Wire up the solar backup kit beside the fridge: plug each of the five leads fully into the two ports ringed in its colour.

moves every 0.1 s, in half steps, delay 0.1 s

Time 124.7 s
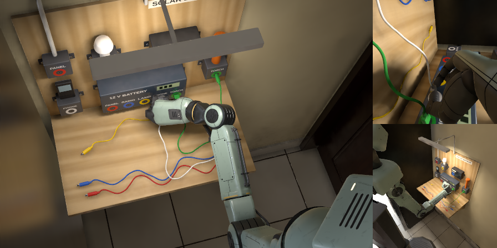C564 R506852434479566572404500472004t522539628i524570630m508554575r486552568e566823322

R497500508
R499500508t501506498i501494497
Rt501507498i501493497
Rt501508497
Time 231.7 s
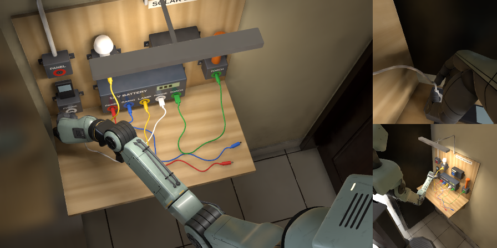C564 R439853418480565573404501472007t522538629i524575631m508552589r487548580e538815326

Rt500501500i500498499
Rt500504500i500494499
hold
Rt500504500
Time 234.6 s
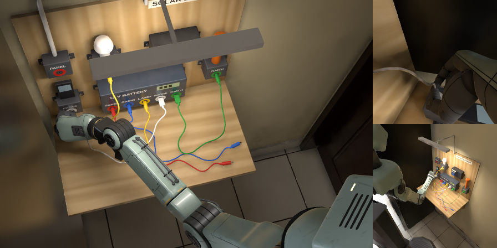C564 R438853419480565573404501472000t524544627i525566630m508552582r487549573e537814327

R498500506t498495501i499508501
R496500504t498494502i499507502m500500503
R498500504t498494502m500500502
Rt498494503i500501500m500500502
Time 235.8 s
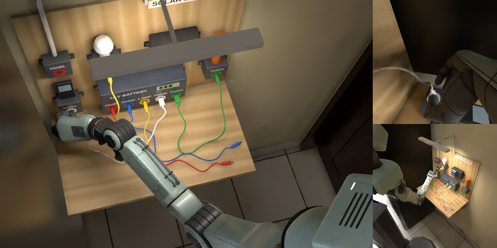C564 R439850418480565573404501472013t521533629i523578631m508553590r487548580e538815326

R505474486
R503486492
hold
hold
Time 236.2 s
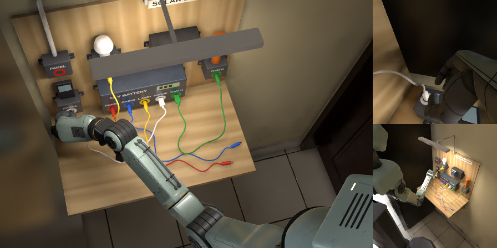C564 R439846415480565573404501472012t522534629i523578631m508553590r487548580e539816324

R506500470t500498500i500502500
R515502435
R524502412
R529500402
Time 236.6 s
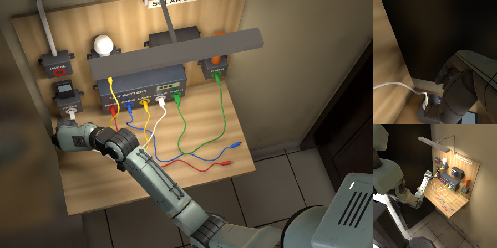C564 R442846403479565573404501472015t522532629i523580631m508553590r487548580e545820316

R535502401
R542504409
R559508424494506500500
R576508442490516503500
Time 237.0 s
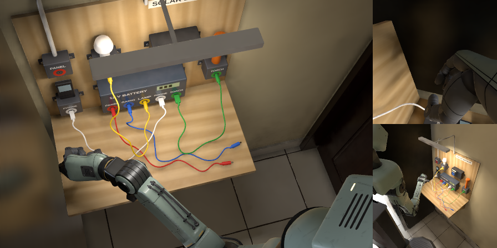C564 R450846384480565573404501472015t522532629i523580631m508553590r487548580e554825305

R588508470482526505500
R594510495476536506500
R593510511474542508500
R589510518474546508500
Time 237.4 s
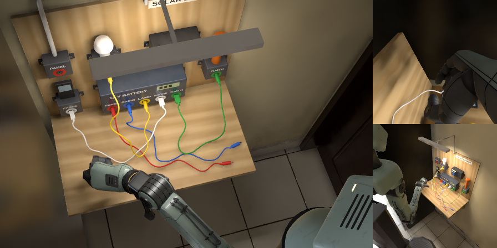C564 R470849379492575566400494495015t522532629i523580631m508553590r487548580e568828294

R590508520476548508500
R589508518478548508500
R587508518482548505500
R590508520484550503500
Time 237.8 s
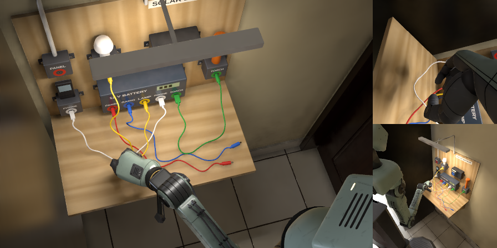C564 R491851381507585552406489531015t522532629i523580631m508553590r487548580e574828289

R592510522484550503500
R590512522486550503500
R590512522490552501500
R592514522490552501500
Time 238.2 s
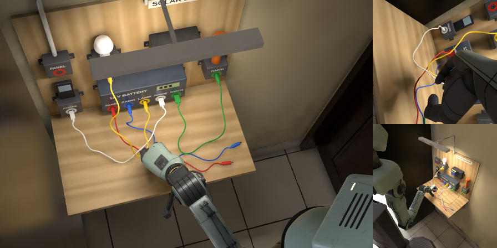C564 R514853385522591534428492568015t522532629i523580631m508553590r487548580e578828284

R592516522492552503500
R590516522492552503500
R588516520492552503500
R585514518494552504500
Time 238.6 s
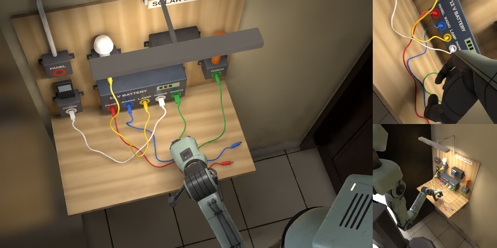C564 R532856388529594520455495589015t522532629i523580631m508553590r487548580e578828283

R581512514496552506500
R577510513498552506500
R575510511501552508500
R573510509501552508500
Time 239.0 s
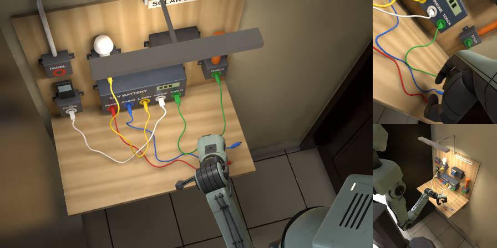C564 R550859390528596506493496600015t522532629i523580631m508553590r487548580e577828283

R569512507502550506500
R561518506504544506500
R546528503502532504500
R530532500502522502500
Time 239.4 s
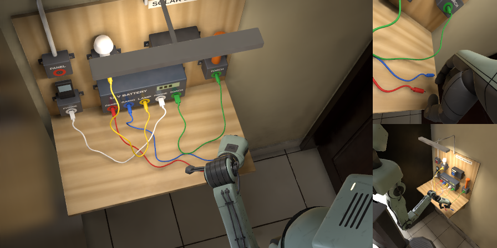C564 R564863391522598499528495596015t522532629i523580631m508553590r487548580e576828283

R514520499
R504508500500504500500
hold
hold
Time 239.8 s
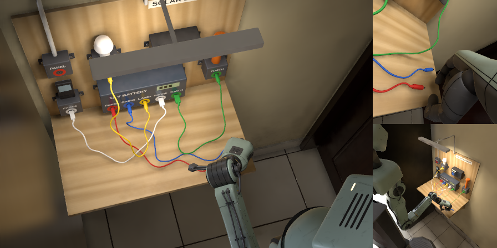C564 R566866391521598497536495593015t522532629i523580631m508553590r487548580e575828283

R494508504
R489516509
R485524511
R483530513500498500500
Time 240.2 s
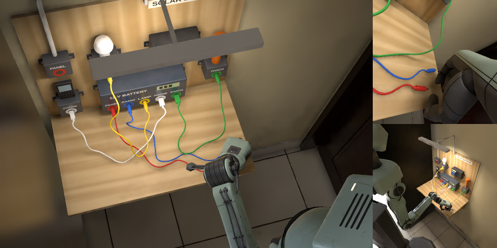C564 R564870393521598497536495593015t522532629i523580631m508553590r487548580e575828285

R487532511
R492530507
R496522502
R498514500
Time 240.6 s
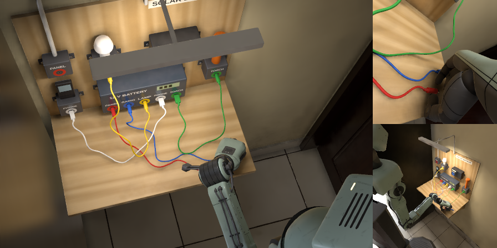C564 R562876394521598497535495594015t522532629i523580631m508553590r487548580e575828286

R500508500
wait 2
Rt500502500i500498500
Rt500505500i500495500
hold
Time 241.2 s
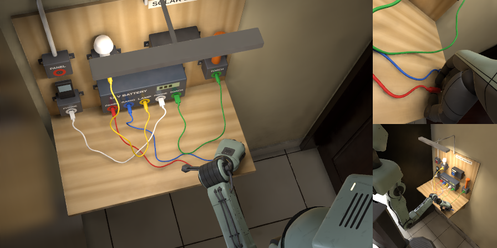C564 R562877394521598498535495594015t522532629i523580631m508553590r487548580e575828286

Ri500495500
Rt500502500i501495500
Ri501495500
Rt500502500i501495500
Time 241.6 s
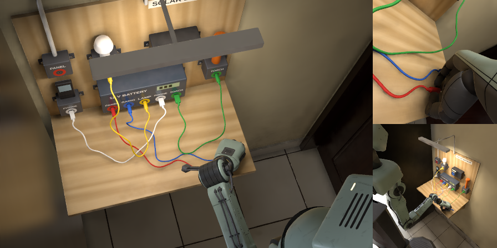C564 R562877394521598498535495594007t522537629i524574631m508553590r487548580e575828286

Rt500502500i500495500
Rt500503500i500495500
Rt500504500i500495500
Rt500500499i500499499
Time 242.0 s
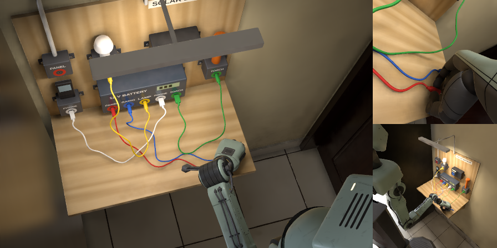C564 R562877394521598498535495594001t522540629i524568631m508553590r487548580e575828286

Rt501503498i501496498m500500498r500500499
R500502498t501507496i502493495m500499496r500500496
Rt501510496i502491495
Rt501509496m500500496r500500496
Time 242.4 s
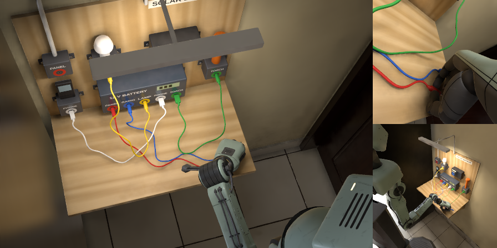C564 R562877394521598498535495594000t523541628i525567630m508552587r487549577e575828286

R500494500t501509497i502490495m500500496r500500497
R500488500m500500496r500500497
R500480500t500505498i500493496m500500496r500500497
R500474502t500503499i499495497m500500496r500501497
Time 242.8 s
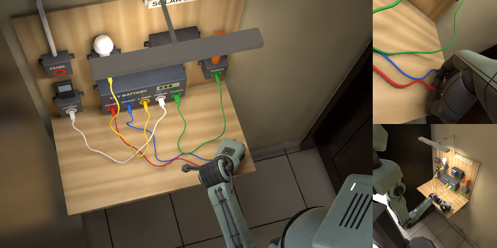C564 R562876394521598498535495594000t523542628i527566631m508552583r487549574e575828286

R500466502m500500496r500501497
R500466500m500500497r500501497
R500478500m500501497r500501497
hold
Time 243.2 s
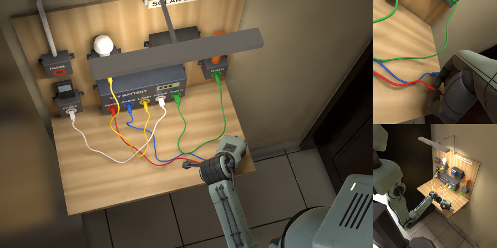C564 R562869394521598498535495594000t522542628i525566631m508552578r487550570e574828287

hold
Rm500501499r499502499
R498500498500498500500
R493498492496486502500
R489496485492470505500
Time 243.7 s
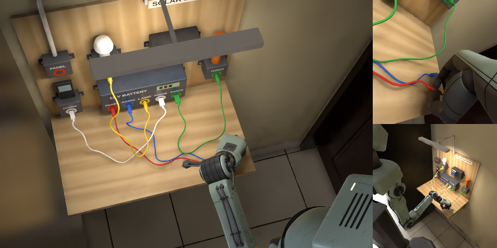C564 R562868394521598498533495594000t522541628i525566631m508554575r486552567e575828286

R489498485488460505500
R487500489488456507500t501505499i501494497
R485502493488456507500t501506498i501493496
R486504495490456507500
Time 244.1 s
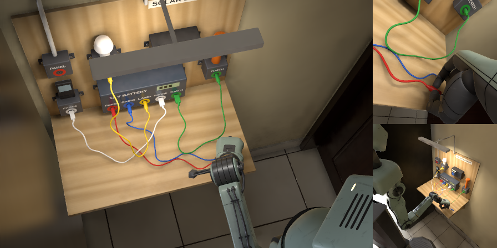C564 R559868391518598495502504600000t522542628i525566631m508554575r486552567e575828283

R486504499495454508500t501508497i502491495
R486504499497454508500t501509496i502490494
R486504497497454508500
R484506497497454508500
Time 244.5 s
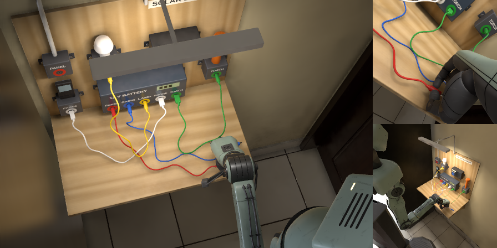C564 R555869390514599497467508594000t523542628i525566631m508554575r486552567e574828283

R484510497497452508500
R484510497497450508500
R484506497499450508500
R486504497501450508500
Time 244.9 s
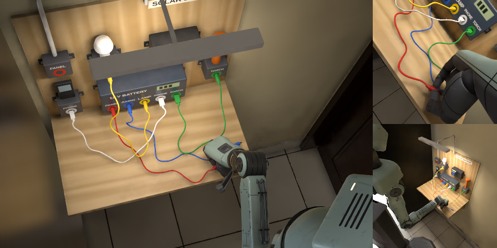C564 R552871390510600499438507578000t523542628i525566631m508554575r486552567e573828286

R486504495503450510500
R488502497505452512500
R490510499507458510500
R492518501507468508500
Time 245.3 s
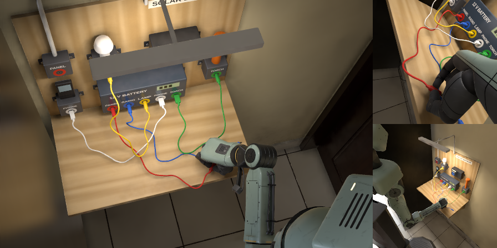C564 R548871389501600505411499545000t523542628i525566631m508554575r486552567e573828293

R496526500502482506500
R498528500500492502500t501507497i502492495
R500518500500498500500t500502499i500497498
Rt500499500i500501500
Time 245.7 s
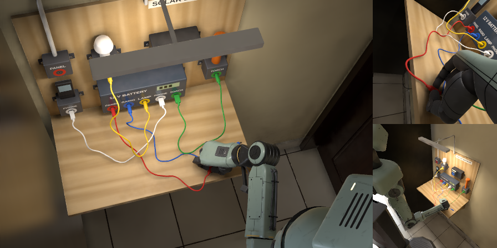C564 R547876390497600507406495533000t523542628i525566631m508554575r486552567e573828295

hold
Rt500499500i500501500
Rt500499500i500501500
Rt500496500i499503500
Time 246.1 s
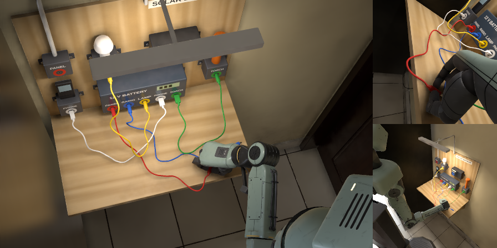C564 R547877390497600507406495534001t522540628i525567631m508554575r486552567e573828295

Rt500493501i499509500m500499504r500498503
Rt500495500m500499507r500499506
Rt500498500i500505499m500500507r500499506
R500498500t500499500i500502500m500500507r501499507
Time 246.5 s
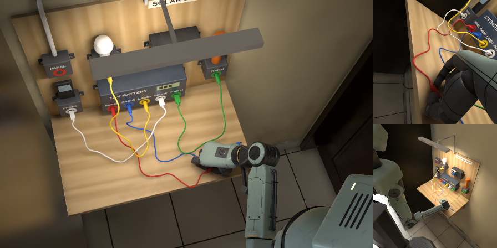C564 R547877390497600507406495534010t522535629i524575631m508553579r486551570e573828295

R500490500t500500501m500500507r501499506
R500482500t500501500m500499506r500498505
R500470500r500499503
R500460500r500499502
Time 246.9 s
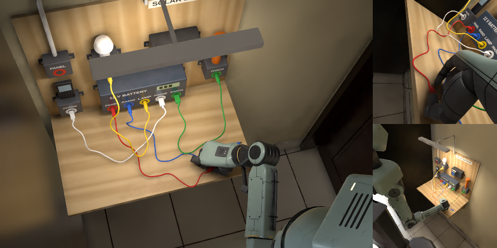C564 R547874389497600507406495534010t522535629i524577631m508552589r486549578e573828295

R500456500
R500456500
R500472500
hold
